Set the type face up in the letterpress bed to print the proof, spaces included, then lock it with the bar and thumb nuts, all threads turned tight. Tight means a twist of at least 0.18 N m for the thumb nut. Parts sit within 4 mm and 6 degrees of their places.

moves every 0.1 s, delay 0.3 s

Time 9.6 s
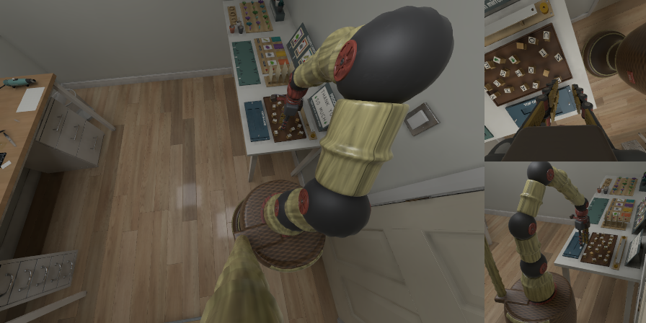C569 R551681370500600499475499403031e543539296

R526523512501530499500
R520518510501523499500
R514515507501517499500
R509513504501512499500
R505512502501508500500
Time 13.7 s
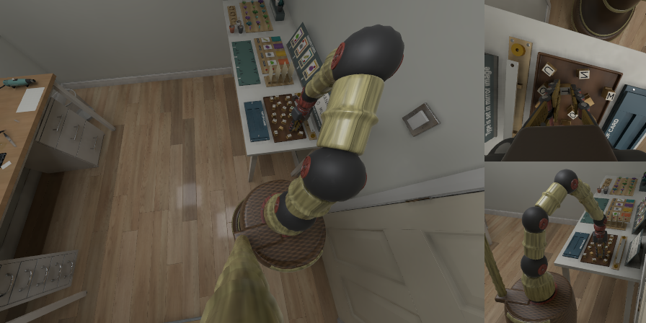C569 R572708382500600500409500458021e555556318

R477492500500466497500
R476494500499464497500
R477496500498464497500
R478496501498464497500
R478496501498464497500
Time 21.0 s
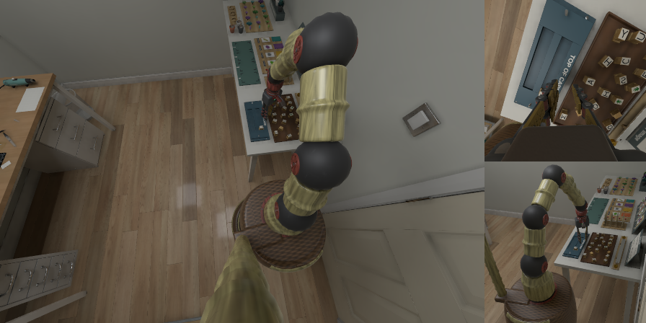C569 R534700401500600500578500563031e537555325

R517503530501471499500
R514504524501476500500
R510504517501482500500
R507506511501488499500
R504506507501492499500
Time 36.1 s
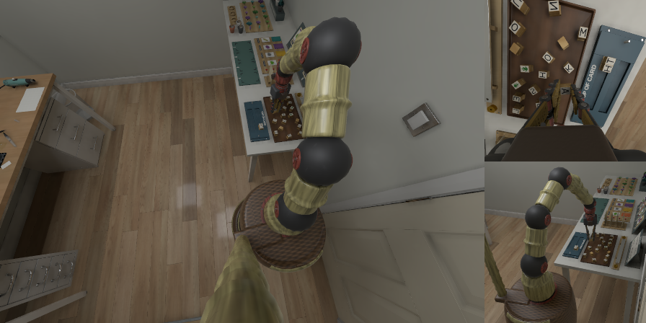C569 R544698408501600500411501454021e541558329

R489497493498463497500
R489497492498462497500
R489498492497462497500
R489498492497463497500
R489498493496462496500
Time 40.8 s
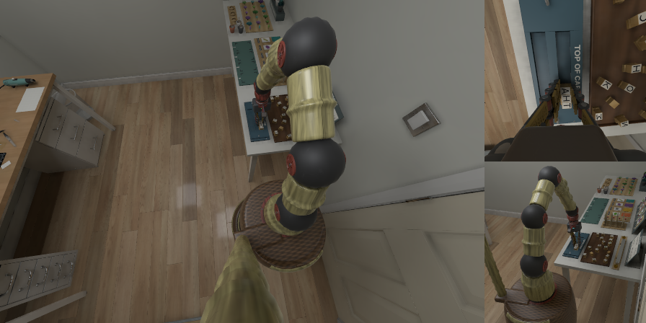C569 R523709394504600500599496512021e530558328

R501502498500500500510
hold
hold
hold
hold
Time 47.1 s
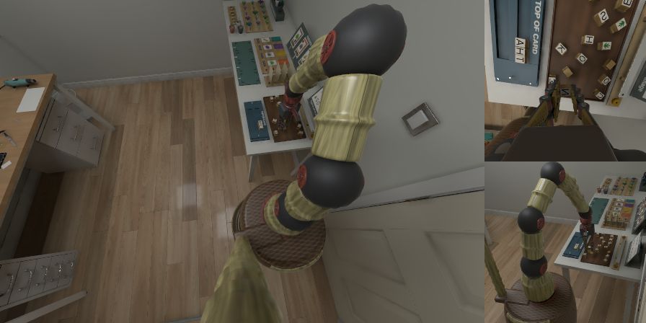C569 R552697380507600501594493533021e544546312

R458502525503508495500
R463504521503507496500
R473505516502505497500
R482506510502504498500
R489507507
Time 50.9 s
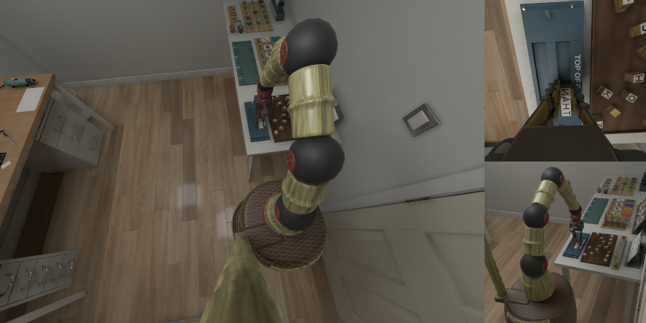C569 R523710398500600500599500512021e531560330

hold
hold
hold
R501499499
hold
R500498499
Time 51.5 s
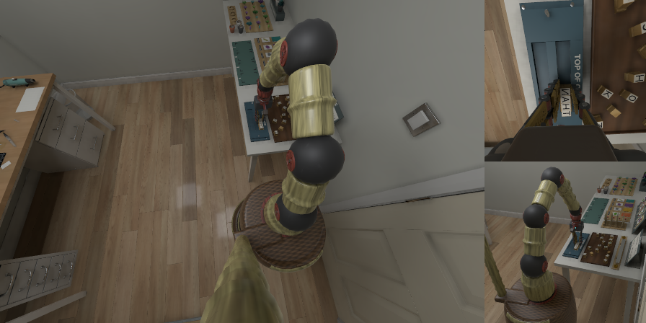C569 R523710398500600500599500512026e532560331

R500490499
R501481499500498500500
R504477499500489500500
R508479499500479500500
R510486499500470500500
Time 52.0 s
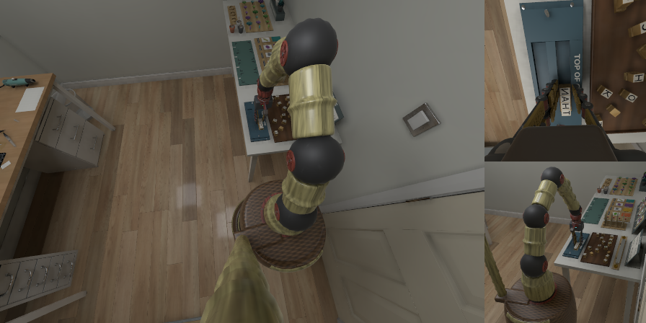C569 R523709398500600500599500512031e532559330

R511492500500465500500
R512496499500463499500
R513497499500462499500
R513498499500462500500
R512498499500462500500
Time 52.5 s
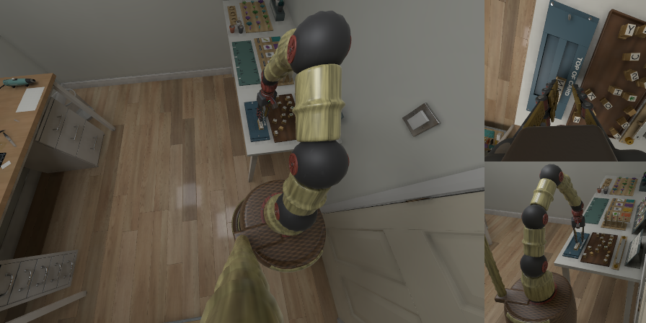C569 R527700398500600500585500553031e534554326

R512498499500462499500
R512498499500462499500
R512498499500462500500
R512499498500462500500
R512499498501462500500
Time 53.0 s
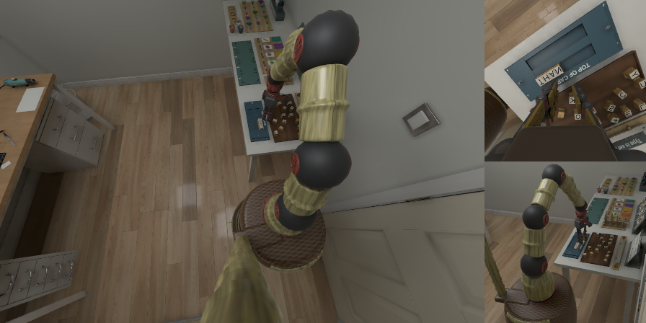C569 R534700398500600500529500596031e537554325

R512500499501462499500
R512500499500462499500
R511500499500462499500
R511501499500464500500
R510503498500467500500
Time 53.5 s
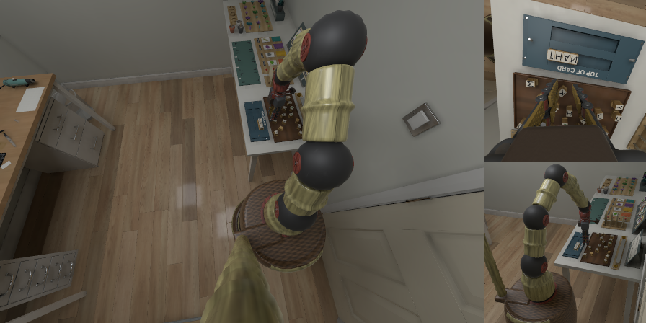C569 R540700398500600500459499591031e540554325

R508506498500475500500
R505507499500485499500
R502505499500493499500
hold
hold
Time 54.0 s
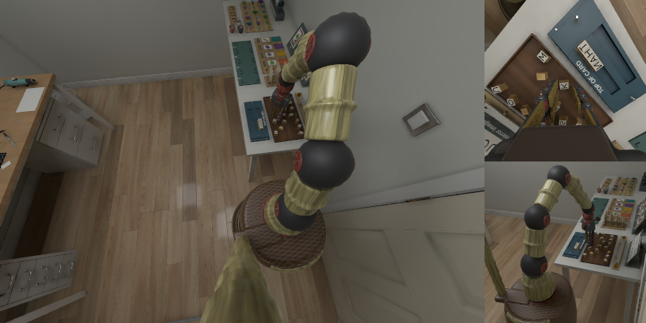C569 R546702398499600500413499550031e543556326

hold
hold
hold
R499498499
R498498499
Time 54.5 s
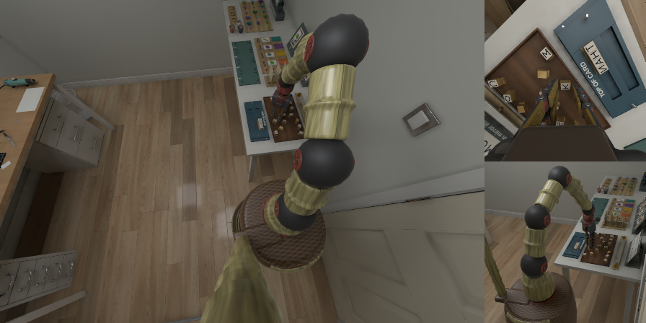C569 R546704398500600500410500544031e543556327

hold
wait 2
R500503499
R500507499
R500510499
R500510499
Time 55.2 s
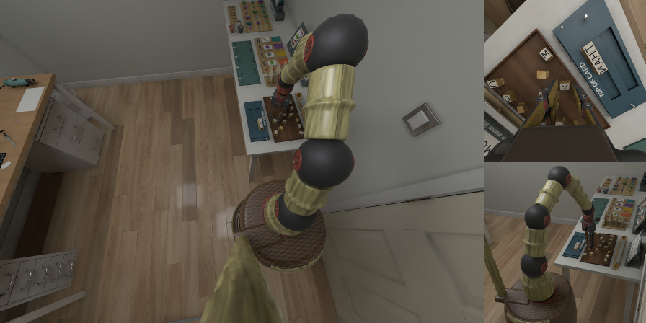C569 R546704398500600500410500544031e543556327

R500509498
R500507499
R500503499
hold
hold
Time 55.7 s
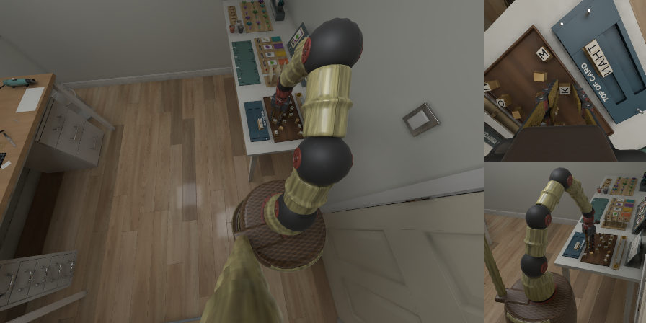C569 R546710397500600499410500544031e543559330

R499498499500500500485
hold
R500499499
hold
hold
hold
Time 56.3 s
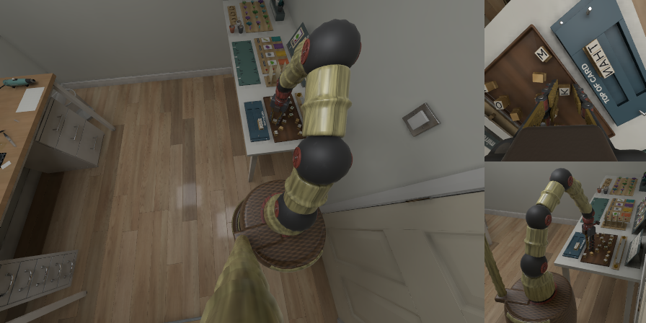C569 R546711398500600499410500544031e543560331

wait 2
R500497499500500500490
R500490499
R500481499
R499473499501503500500
R497470499501507500500
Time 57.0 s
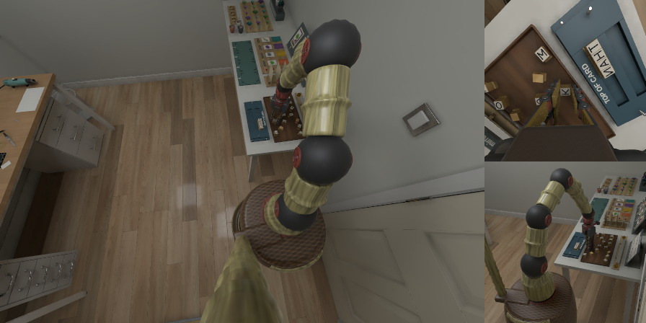C569 R546711397500600499410500544022e543560330

R493477501500518499500
R489487502500529498500
R487494503501534497500
R487496502502536497500
R487496501502536497500
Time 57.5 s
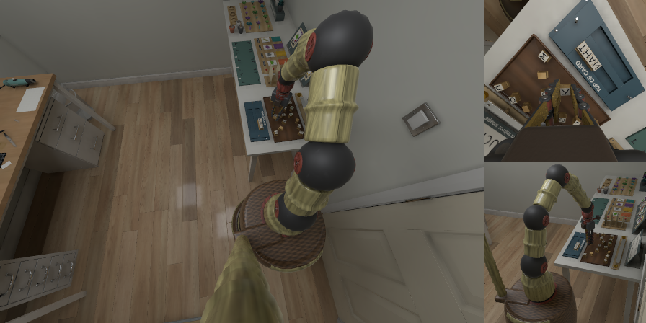C569 R544699398501600501417500556021e542554325

R487496501503536498500
R487497502503536498500
R488498502504536498500
R488499502504536498500
R487498502505536498500
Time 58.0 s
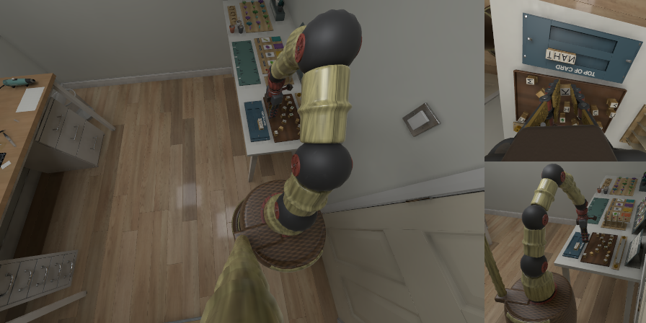C569 R538697399507600501470501595021e537553324

R487499502505536498500
R488499501505536498500
R488500501505536498500
R488499502506536498500
R488500502507536498500
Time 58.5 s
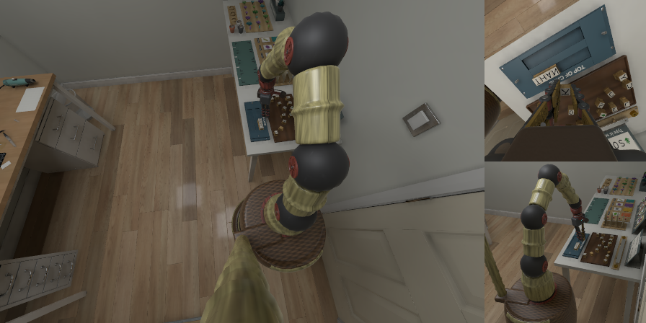C569 R531697401513599502537493593021e531554324

R488501501507536498500
R488502501507534498500
R489503502507531499500
R493506501505522499500
R497506501504513500500
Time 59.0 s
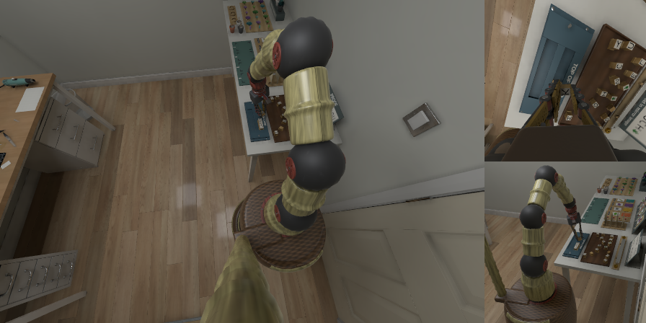C569 R524698402519598502586482547021e526557325

R499503500502507500500
hold
hold
hold
R501499499
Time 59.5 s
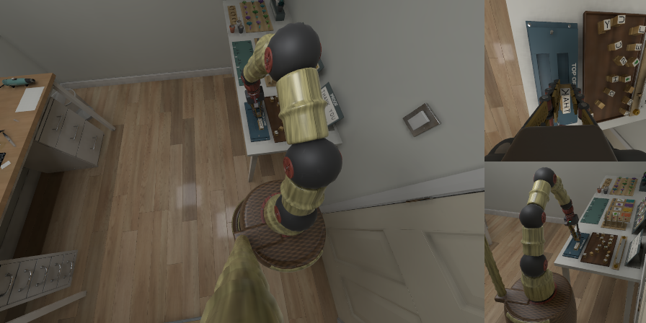C569 R520701403523597503597477512021e523560327

hold
R502499499
R502499499
R502499499
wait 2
R501503500
R501507500
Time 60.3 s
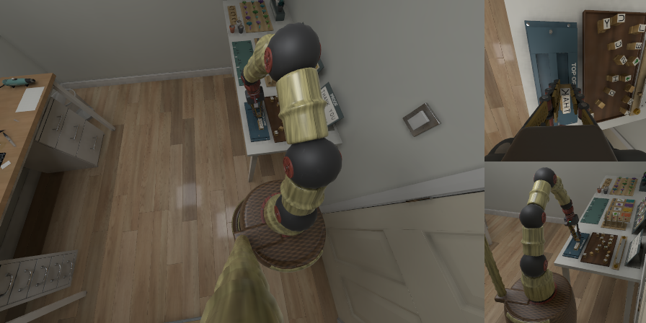C569 R521701403523597503597477512021e523560327

R502509500
R502507500
R503505499
R503503499
R502503499
R501503499
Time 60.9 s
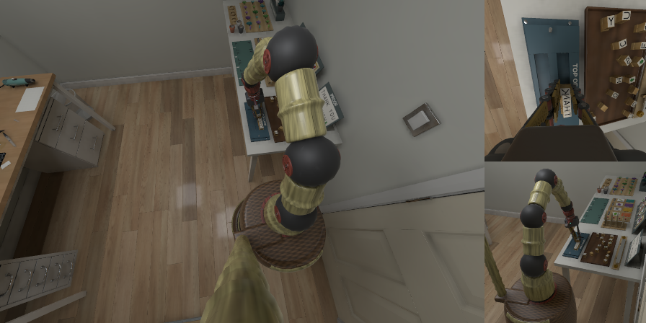C569 R521705403523597503597477512021e523562329

R501502499500500504500
R501501498499500508500
R503501498499500511500
R504502498499500512500
R504503498499500511500
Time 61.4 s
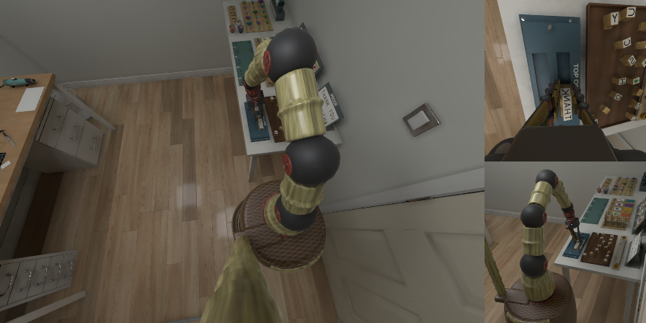C569 R522708403521598503597479512021e524563330

R503502498499500509500
R503501499
hold
R501500498
hold
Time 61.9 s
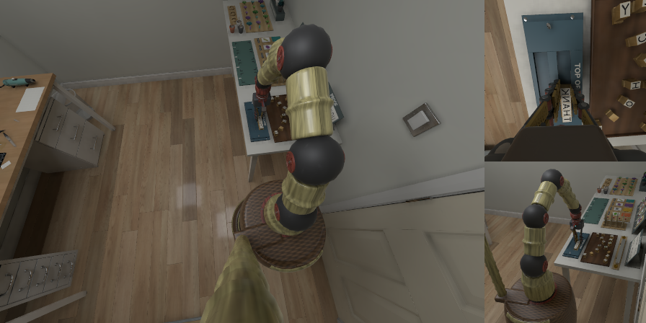C569 R522709403501600501599499512021e531562331

R501500498500500500510
hold
hold
hold
hold
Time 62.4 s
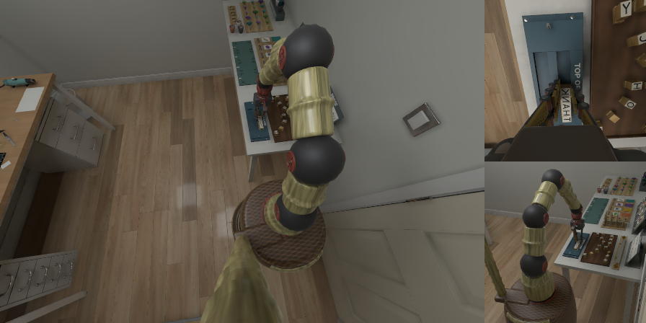C569 R523709403500600501599500512021e532563331

hold
R500498499
R500490499
R502481498500501500500
R511476494500506500500
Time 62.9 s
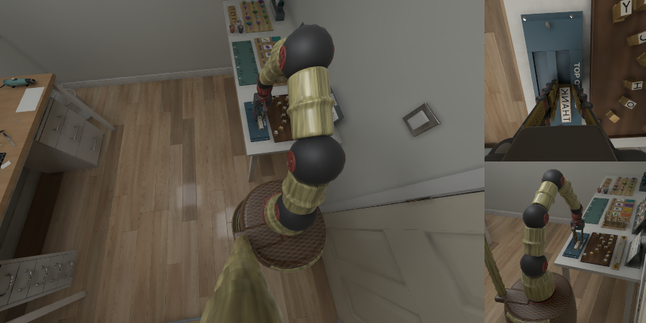C569 R523710402500600500599500512031e531563331

R523478487500514500500
R535484481500522500500
R544491476500527500500
R546498475499528500500
R544501477499527500500
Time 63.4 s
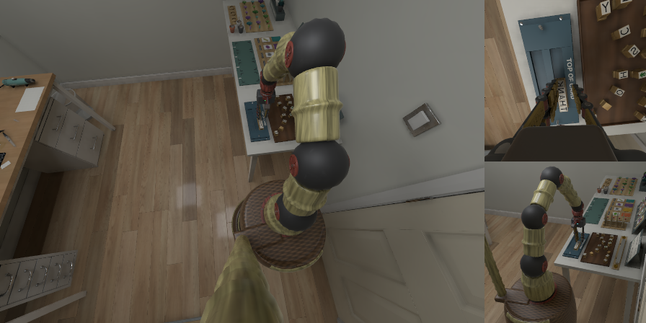C569 R528701400500600501600500502031e535557325

R536504481500523499500
R526506484500517499500
R517508489500511499500
R510509493499507499500
R505505497
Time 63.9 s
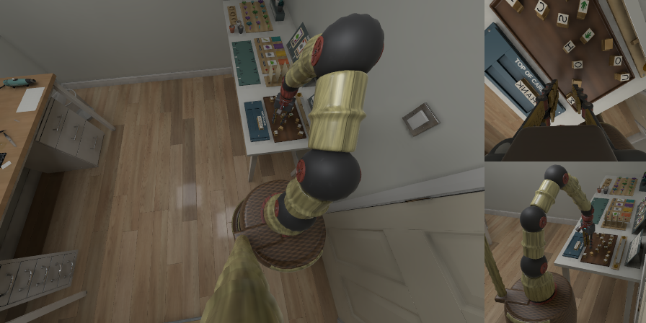C569 R550701388500600500589500454031e544552319

R501501499500501500500
hold
hold
hold
hold
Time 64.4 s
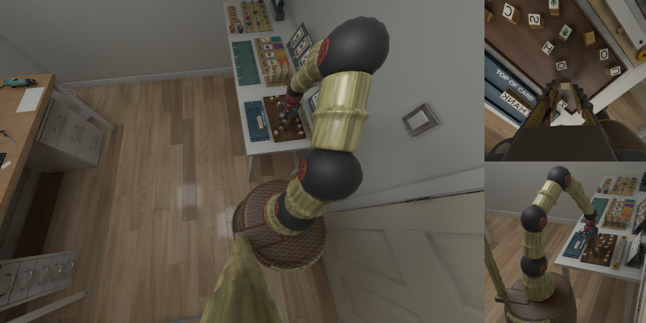C569 R555705385500600500583500444031e547554319

R499498499
R498498499
hold
hold
R500498499
hold
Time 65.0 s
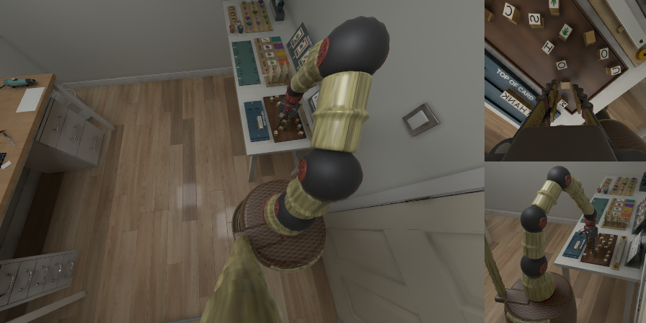C569 R555704385500600500583500444031e547553319

R500500499
R501504499
R501508499
R500510499
R500509499
R500508499
R500505499
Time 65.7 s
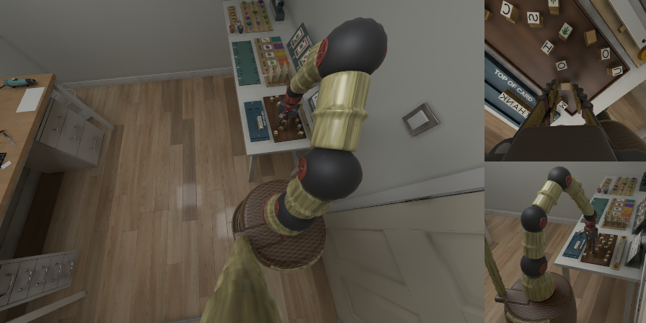C569 R555707386500600500583500444031e547555321

hold
hold
hold
hold
R500499499500500500485
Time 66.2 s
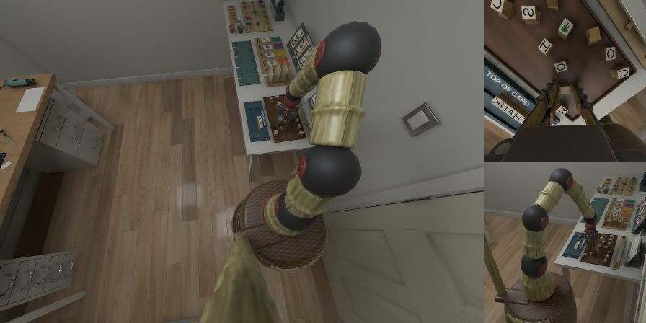C569 R555711385500600500583500444031e548557323

hold
hold
hold
hold
hold
hold
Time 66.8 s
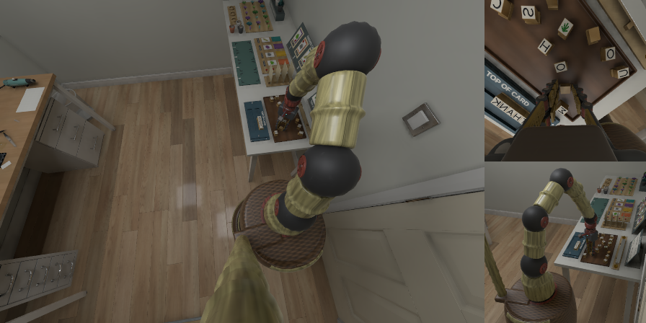C569 R555711385500600500583500444028e548557323

hold
R499496499
R499489499500500500490
R499480500
R497472501501498499500
R492469503500495498500
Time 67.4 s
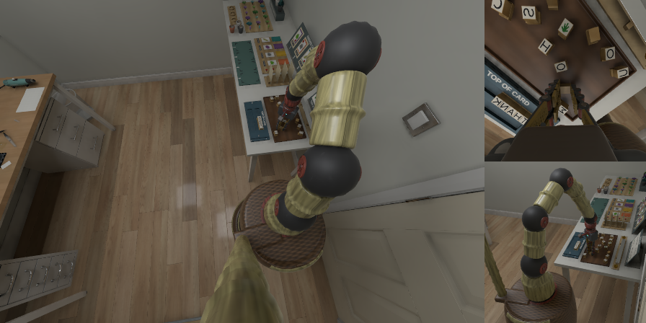C569 R555710385500600500583500444022e548557323

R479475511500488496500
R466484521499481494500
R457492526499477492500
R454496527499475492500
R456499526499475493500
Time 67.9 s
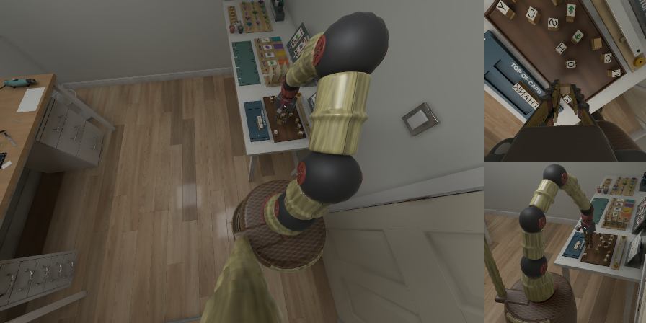C569 R549697390505600501589496455021e543551318

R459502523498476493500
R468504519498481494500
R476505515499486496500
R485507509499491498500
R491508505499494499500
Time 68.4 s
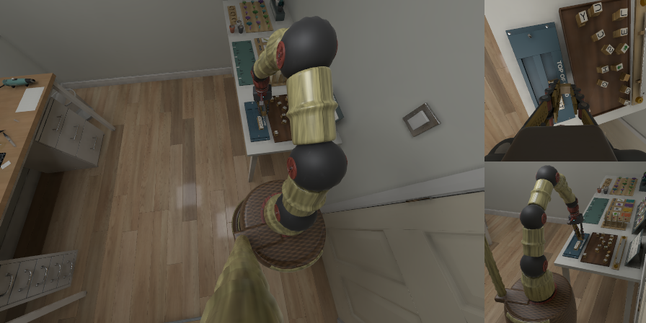C569 R526697403519598502598481499022e529556325

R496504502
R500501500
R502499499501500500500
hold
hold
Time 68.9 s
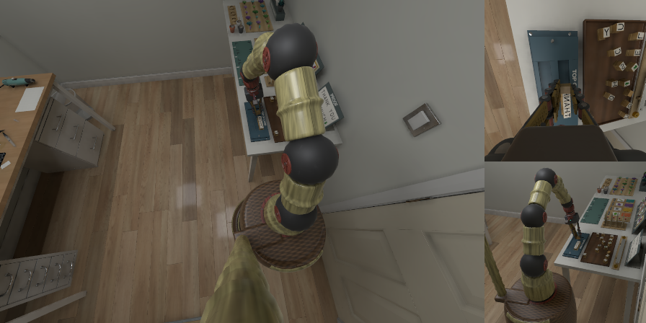C569 R519701407523597503597477512022e523561330

hold
hold
R501498499
R502498499
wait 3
R502503499
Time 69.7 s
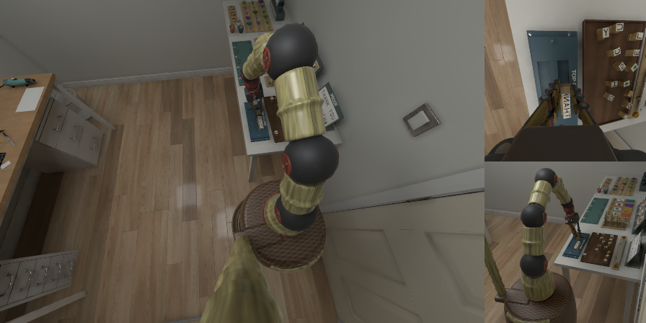C569 R520701407523597503597477512021e523561330

R502507499
R502509498
R502508499
R503506499
R503503500
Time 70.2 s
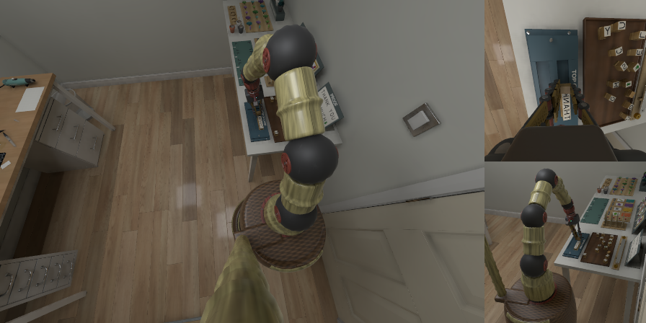C569 R520703407523597503597477512021e523562331

R502502499
R501503499500500501500
R501502498500500504500
R501501498499500508500
R503501498498500511500
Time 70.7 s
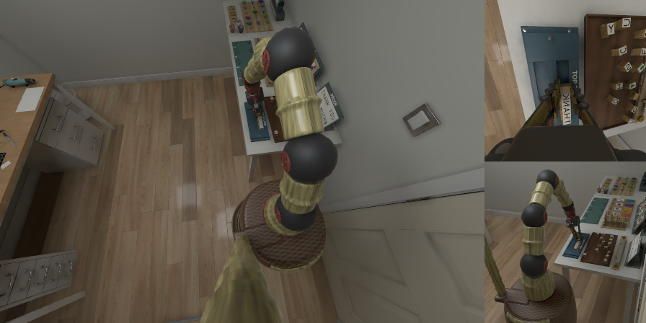C569 R521707407523597503597477512021e523564332

R505502498498500512500
R504503498499500511500
R504503498499500508500
R503501498499500504500
R502500498
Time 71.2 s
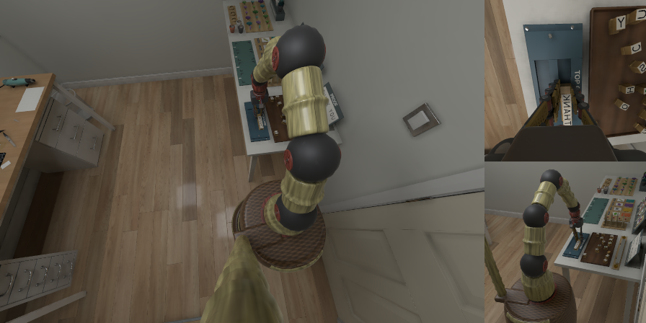C569 R522709407506600501599494512021e528564333

hold
hold
R501500498500500500510
hold
hold
hold
